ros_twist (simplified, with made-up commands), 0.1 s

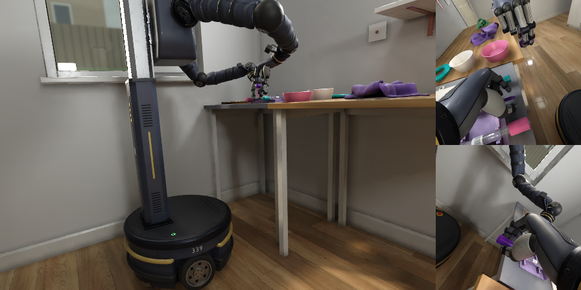R 408 -158 869, -6 32 -95, -19 93 33, 15, tips 15 29 124, 24 59 126, 6 59 125, -10 43 55, -22 42 51. L 479 -31 810, -31 -16 -94, -24 97 -9, 15, tips 15 -25 124, 16 -66 125, 6 -43 74, -10 -40 65, -22 -39 60. Base. Camera -304 -1181 807, 41 89 -17, 90 -43 -6

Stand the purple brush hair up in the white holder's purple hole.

right_twist: {linear: {x: 0.000, y: 0.000, z: 0.000}, angular: {x: 0.00, y: 0.00, z: 0.00}}
right_gripper: {position: 0.000}
right_thumb: {thumb_x: 0.000, thumb_y: 0.000, thumb_z: 0.000}
right_index: {index_x: 0.000, index_y: 0.000, index_z: 0.000}
right_middle: {middle_x: 0.000, middle_y: 0.000, middle_z: 0.000}
right_ring: {ring_x: 0.000, ring_y: 0.000, ring_z: 0.000}
right_little: {little_x: 0.000, little_y: 0.000, little_z: 0.000}
left_twist: {linear: {x: 0.000, y: 0.000, z: 0.000}, angular: {x: 0.00, y: 0.00, z: 0.00}}
left_gripper: {position: 0.008}
left_thumb: {thumb_x: 0.002, thumb_y: -0.046, thumb_z: -0.003}
left_index: {index_x: 0.004, index_y: 0.045, index_z: -0.003}
left_middle: {middle_x: -0.008, middle_y: 0.001, middle_z: -0.016}
left_ring: {ring_x: 0.000, ring_y: 0.008, ring_z: -0.015}
left_little: {little_x: 0.008, little_y: -0.010, little_z: -0.010}
cmd_vel: {linear: {x: 0.000, y: 0.000}, angular: {z: 0.00}}
